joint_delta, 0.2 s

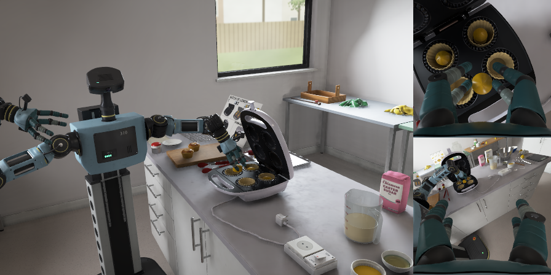R joints 23 73 43 119 -47 90 -84, 319 -268 406, 45 79 -41, 79 -57 -22, 112, tips 19 -66 131, 19 66 131, -19 66 131, -19 -66 131. L joints 59 74 -44 114 -122 103 -13, 486 430 135, 33 38 -86, 76 -65 0, 34, tips 19 25 131, 19 -25 131, -19 -26 131, -19 26 131. Torso joints 676. Base. Camera 1547 -450 700, -79 53 -30, 56 82 -5

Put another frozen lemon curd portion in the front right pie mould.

R502503499498503499500500 L565381455390423514456501t500500500i500500500m500508498r500491498 T498 B500500500
